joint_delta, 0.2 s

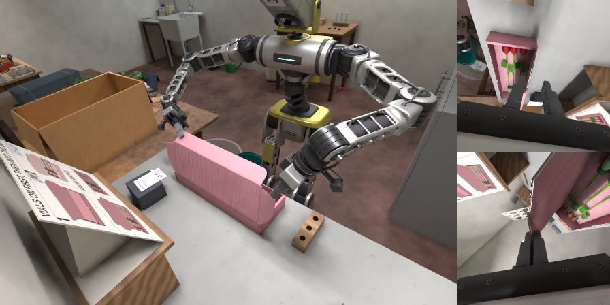R joints 57 69 -75 94 -17 36 21, 512 -217 1023, 46 85 -25, -50 1 -87, 2. L joints 84 49 -80 74 107 -76 -71, 555 232 1031, 12 -47 -87, 99 -3 15, 30. Torso joints 463. Base. Camera 955 455 1535, -56 -55 -62, -64 77 -11

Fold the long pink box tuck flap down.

R523497484492481510549528 B500500500
